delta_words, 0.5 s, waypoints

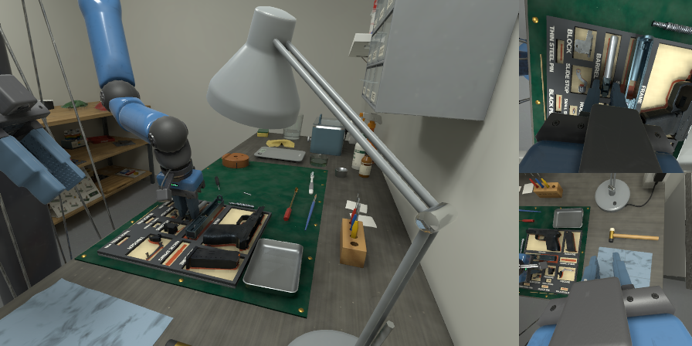R -225 133 303, 64 77 -2, -3 0 -100, 27. L -162 346 643, 9 95 30, 96 0 -28, 23. Base. Camera 374, 2 34 94, 100 -5 0

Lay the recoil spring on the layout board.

R right 0 L right 5 up 22 away 4 cw 5 tipleft 1 B500500500
